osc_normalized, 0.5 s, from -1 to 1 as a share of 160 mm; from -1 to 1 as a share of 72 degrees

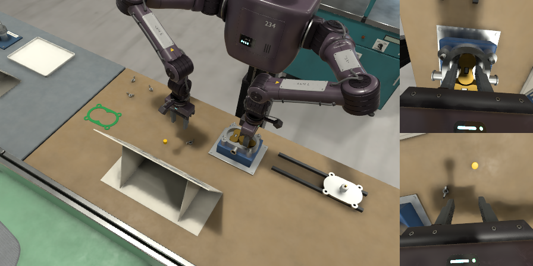R 392 -164 91, 0 0 -100, -11 -99 0, 48. L 328 108 94, 0 0 -100, 100 0 0, 35. Base. Camera 1107 270 1088, -56 -27 -78, -49 87 5

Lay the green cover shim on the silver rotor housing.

[0.187, -0.818, -0.070, 0.000, -0.004, -0.436, -1.00, 0.062, 0.115, 0.225, 0.000, 0.000, 0.000, 0.36, 0.000, 0.000, 0.000]
